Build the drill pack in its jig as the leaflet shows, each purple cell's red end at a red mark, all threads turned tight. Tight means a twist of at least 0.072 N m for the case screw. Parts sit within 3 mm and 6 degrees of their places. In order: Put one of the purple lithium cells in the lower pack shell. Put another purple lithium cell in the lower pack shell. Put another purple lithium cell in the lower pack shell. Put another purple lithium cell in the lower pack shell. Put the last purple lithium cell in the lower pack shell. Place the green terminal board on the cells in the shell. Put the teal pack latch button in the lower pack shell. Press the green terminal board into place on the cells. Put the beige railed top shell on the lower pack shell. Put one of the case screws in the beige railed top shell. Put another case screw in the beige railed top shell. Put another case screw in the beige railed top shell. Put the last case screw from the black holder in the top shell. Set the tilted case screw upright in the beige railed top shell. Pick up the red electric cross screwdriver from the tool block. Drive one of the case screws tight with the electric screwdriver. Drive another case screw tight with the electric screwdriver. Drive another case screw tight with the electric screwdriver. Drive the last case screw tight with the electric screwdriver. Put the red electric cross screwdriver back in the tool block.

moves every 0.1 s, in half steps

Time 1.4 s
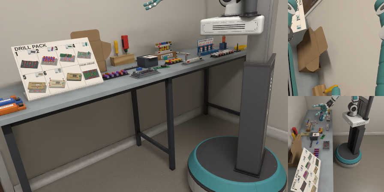C518 R509462625401507493493508599158t500410647i585472647m553573647r447573647l415472647e622389575

R502498502
Ri502499499l498499499
Ri510497495l490497495
Ri519494489l481494489
Ri518494489l482494489
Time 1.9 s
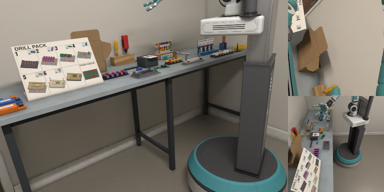C518 R509462625401507493493508599158t500410647i597468641m553573647r447573647l403468641e622389575

Ri516495489l484495489
Ri513496490l487496490
hold
hold
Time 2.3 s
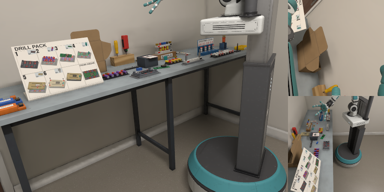C518 R509462625401507493493508599158t500410647i612464630m553573647r447573647l388464630e622389575

R501504496498498498500
R494526473483490484500t500504500m498497500r502497500
R488548449469484469500t500507500m496494500r504494500
R489558443463484459500t500510500m494492500r506492500
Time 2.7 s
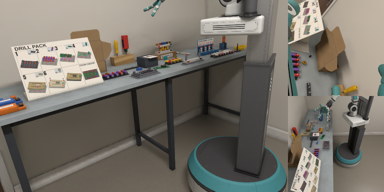C518 R507470617404521482488525596153t500415647i613463629m550568647r450568647l387463629e621389575

R493562446465486457500t500511500m494491500r506491500
R501562453468490454500t500509500m494491500r506491500
R505562459472496450500t500507500m494491500r506491500
R509560466476502449500t500505500m493491500r507491500
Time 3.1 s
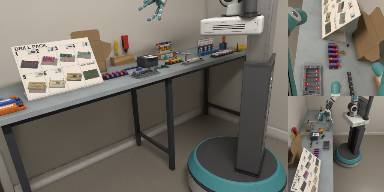C518 R508485606418549470497549587129t500427647i613463629m542558647r458558647l387463629e619389576

R510558474480506451500t500505500m493491500r507491500
R510554484486512452500t500506500m493491500r507491500
R511548494491516455500t500507500m498497500r503497500
R509540503496522460500t500508500m498497500r503497500
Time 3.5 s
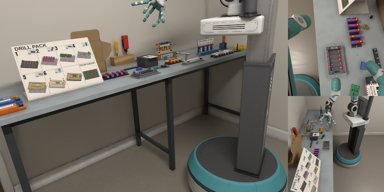C518 R510498603437572471524553581110t500434647i613463629m536550647r464550647l387463629e616389578

R504534510500526464500t500508500m498497500r502497500
R496524515505528471500t500499500i499500501l501500501
R491516520506528477500t500510499i496501503m492489498r508489498l504501503
R485508521510530484500t500499500i499500500m499499500r500499500l501500500
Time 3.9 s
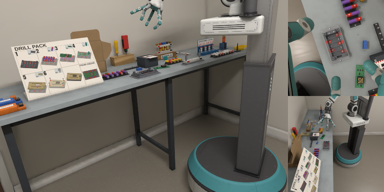C518 R509504607449585487551542575095t500441647i611464631m532543646r469543646l389464631e613389578

R477502522511532490500t500503500i501500499r499501500l499500499
R467492522512530496500t500501500
R460484519511530502500t500502500
R453476512510528511500
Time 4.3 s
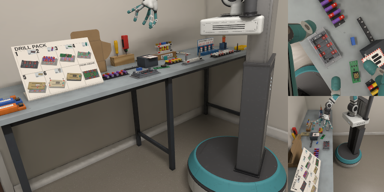C518 R500502612449586506568536564099t500442647i613463629m534546647r466546647l387463629e610390578

R446470505507526517500
R441464495504524522500
R442462489502520522500
R466474491500510514500
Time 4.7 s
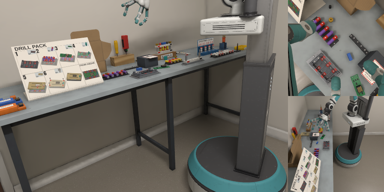C518 R487494611439577517571544554099t500442647i613463629m534546647r466546647l387463629e608390577

R491490497
hold
hold
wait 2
R506498501
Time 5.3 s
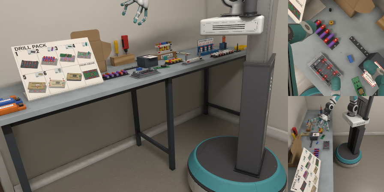C518 R486494610438577517571545554099t500442647i613463629m534546647r466546647l387463629e607390577

hold
R506496501
hold
hold
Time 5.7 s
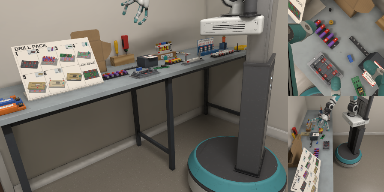C518 R487494611438577517571545554099t500442647i613463629m534546647r466546647l387463629e608390577

hold
B502497500
B509490500
B519479500
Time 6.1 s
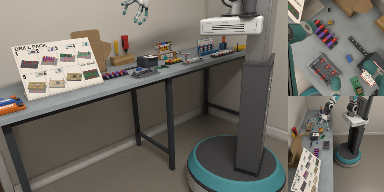C518 R487493613438577517571545554099t500442647i613463629m534546647r466546647l387463629e608390579

B528468500
B534461500
B538458500
B538458500
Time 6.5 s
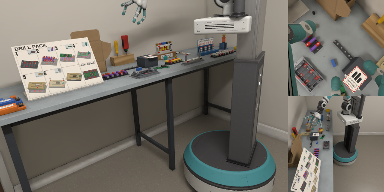C518 R484494638438577517571545554099t500442647i613463629m534546647r466546647l387463629e605390601

B535461500
R502498498 B529467500
B522475500
B513485500
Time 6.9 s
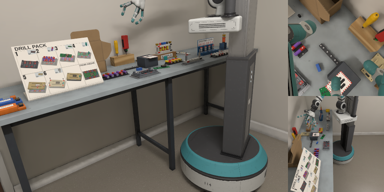C518 R481494656438577517571545554099t500442647i613463629m534546647r466546647l387463629e603390621

hold
hold
hold
hold
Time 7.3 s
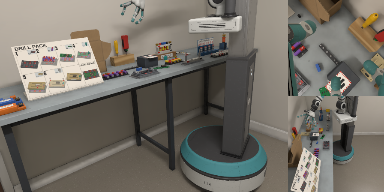C518 R481494655438577517571545554099t500442647i613463629m534546647r466546647l387463629e602390622

hold
hold
hold
hold
hold
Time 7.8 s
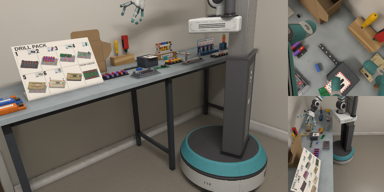C518 R481494656438577517571545554099t500442647i613463629m534546647r466546647l387463629e602390622

R504504501e500506500
R504518501e500518500
R502532502e498532500
R502542502e496540501
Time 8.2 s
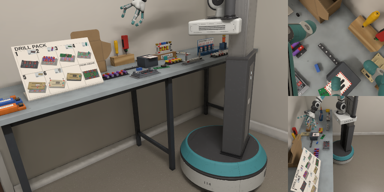C518 R481498656438577517571545554099t500442647i613463629m534546647r466546647l387463629e602394622

R502548502e494542501
R504544499e498542500
R504540499e500542500
R504536501e502540500
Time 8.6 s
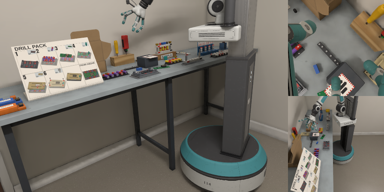C518 R481509656438577517571545554099t500442647i613463629m534546647r466546647l387463629e601403623

R502536502e500540500
R502536502e500540500
R504536499e500540500
R504536499e502538500
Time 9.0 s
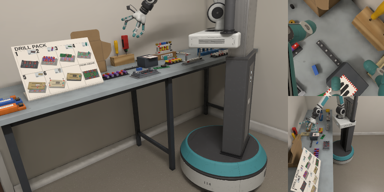C518 R481517656438577517571545554099t500442647i613463629m534546647r466546647l387463629e601412623

R502528502e504538499
R502514502e508528499
hold
hold
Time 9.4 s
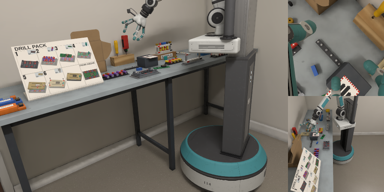C518 R481521656438577517571545554099t500442647i613463629m534546647r466546647l387463629e602418622

hold
hold
R502498502
R504486501t500504500m498497500r502497500
